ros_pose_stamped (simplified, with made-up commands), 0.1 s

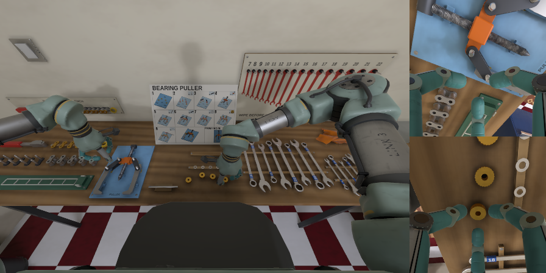R 389 -85 36, 0 0 -100, 81 -59 0, 34, tips 0 -25 147, 22 13 147, -21 12 146. L 454 421 84, 0 -1 -100, -57 -82 1, 33, tips 0 25 133, 21 -12 133, -21 -12 133. Base. Head 0 46. Camera 121 2 566, 69 0 -73, 0 -100 0
right_pose: {position: {x: 0.3895, y: -0.0855, z: 0.0361}, orientation: {x: -0.891, y: -0.453, z: 0.002, w: 0.001}}
right_gripper: {position: 0.0336}
right_thumb: {thumb_x: 0.0000, thumb_y: -0.0250, thumb_z: 0.1467}
right_index: {index_x: 0.0216, index_y: 0.0125, index_z: 0.1469}
right_middle: {middle_x: -0.0209, middle_y: 0.0124, middle_z: 0.1463}
left_pose: {position: {x: 0.4543, y: 0.4207, z: 0.0845}, orientation: {x: 0.954, y: -0.301, z: 0.000, w: 0.003}}
left_gripper: {position: 0.0332}
left_thumb: {thumb_x: 0.0000, thumb_y: 0.0247, thumb_z: 0.1328}
left_index: {index_x: 0.0212, index_y: -0.0123, index_z: 0.1328}
left_middle: {middle_x: -0.0214, middle_y: -0.0122, middle_z: 0.1331}
base: {forward: 0.0000, left: 0.0000, turn_left: 0.000}
head: {pan: 0.002, tilt: 0.799}

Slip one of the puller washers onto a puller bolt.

right_pose: {position: {x: 0.3894, y: -0.0853, z: 0.0164}, orientation: {x: -0.891, y: -0.454, z: 0.001, w: 0.000}}
right_gripper: {position: 0.0337}
right_thumb: {thumb_x: 0.0000, thumb_y: -0.0255, thumb_z: 0.1466}
right_index: {index_x: 0.0216, index_y: 0.0120, index_z: 0.1462}
right_middle: {middle_x: -0.0207, middle_y: 0.0125, middle_z: 0.1463}
left_pose: {position: {x: 0.4542, y: 0.4206, z: 0.0846}, orientation: {x: 0.954, y: -0.301, z: 0.000, w: 0.003}}
left_thumb: {thumb_x: 0.0000, thumb_y: 0.0245, thumb_z: 0.1324}
left_index: {index_x: 0.0217, index_y: -0.0122, index_z: 0.1324}
left_middle: {middle_x: -0.0213, middle_y: -0.0121, middle_z: 0.1331}
